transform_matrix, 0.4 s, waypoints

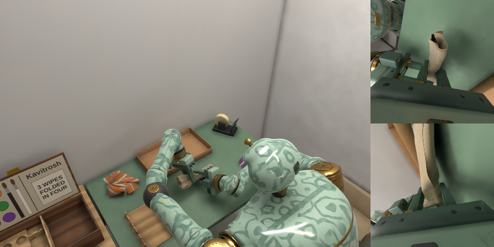R 542 -11 55, 89 21 -40, -44 15 -89, 39. L 538 28 67, -46 -11 -88, 86 20 -47, 20. Base. Camera -163 510 1087, 64 -43 -64, -58 -81 -4
right matrix: 0.126 -0.439 0.890 0.542 -0.965 0.152 0.212 -0.011 -0.228 -0.886 -0.404 0.055; gripper: 0.039
left matrix: -0.229 0.860 -0.456 0.538 0.973 0.198 -0.114 0.028 -0.008 -0.470 -0.883 0.067; gripper: 0.020
base: 0.000 0.000 0.000

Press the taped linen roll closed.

right matrix: 0.126 -0.439 0.889 0.542 -0.965 0.152 0.212 -0.011 -0.228 -0.885 -0.405 0.053; gripper: 0.035
left matrix: -0.231 0.860 -0.455 0.538 0.973 0.200 -0.117 0.028 -0.009 -0.469 -0.883 0.068; gripper: 0.017
